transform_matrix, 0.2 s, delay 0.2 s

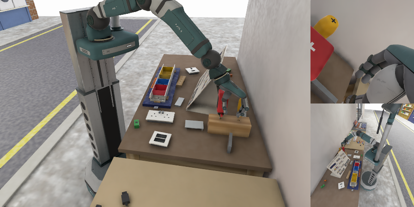R 779 151 184, 10 -19 -98, 89 46 0, 34, tips 15 23 124, 24 71 125, 6 71 125. Base. Camera 1090 -547 688, -63 56 -54, 68 74 -3
matrix: -0.447 0.889 0.097 0.779 0.869 0.458 -0.186 0.151 -0.210 0.001 -0.978 0.184; gripper: 0.034; thumb: 0.015 0.023 0.124; index: 0.024 0.071 0.125; middle: 0.006 0.071 0.125
base: 0.000 0.000 0.000

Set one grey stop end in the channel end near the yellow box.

matrix: -0.447 0.889 0.098 0.778 0.869 0.458 -0.187 0.151 -0.211 0.002 -0.978 0.184; thumb: 0.015 0.022 0.124; middle: 0.007 0.071 0.125
base: 0.008 0.000 0.004
